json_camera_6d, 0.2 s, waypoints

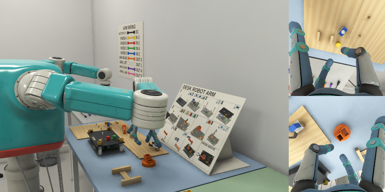R -4 174 1047, 0 98 19, -78 12 -62, 23, tips 0 -18 123, 93 0 112, 0 18 123, -96 0 109. L -219 91 1547, 1 98 20, -7 20 -98, 29, tips 0 21 123, 90 0 114, 0 -21 123, -94 0 111. Base. Camera 450, -1 -98 -19
{"right": {"position": [-0.004, 0.174, 1.047], "rotation": [0.630, 0.150, -0.762, -0.777, 0.124, -0.618], "gripper": 0.023, "thumb": [0.000, -0.018, 0.123], "index": [0.093, 0.000, 0.112], "middle": [0.000, 0.018, 0.123], "ring": [-0.096, 0.000, 0.109]}, "left": {"position": [-0.219, 0.091, 1.547], "rotation": [0.998, 0.005, -0.069, -0.069, 0.200, -0.977], "gripper": 0.029, "thumb": [0.000, 0.021, 0.123], "index": [0.090, 0.000, 0.114], "middle": [0.000, -0.021, 0.123], "ring": [-0.094, 0.000, 0.111]}, "base": [0.000, 0.000, 0.000]}

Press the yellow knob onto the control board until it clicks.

{"right": {"position": [0.008, 0.175, 1.038], "rotation": [0.545, 0.154, -0.824, -0.838, 0.107, -0.535], "gripper": 0.023, "thumb": [0.000, -0.018, 0.123], "index": [0.096, 0.000, 0.109], "middle": [0.000, 0.019, 0.123], "ring": [-0.096, 0.000, 0.109]}, "left": {"position": [-0.219, 0.091, 1.547], "rotation": [0.998, 0.005, -0.069, -0.069, 0.200, -0.977], "gripper": 0.029, "thumb": [0.000, 0.021, 0.124], "index": [0.094, 0.000, 0.110], "middle": [0.000, -0.022, 0.123], "ring": [-0.096, 0.000, 0.108]}, "base": [0.000, 0.000, 0.000]}
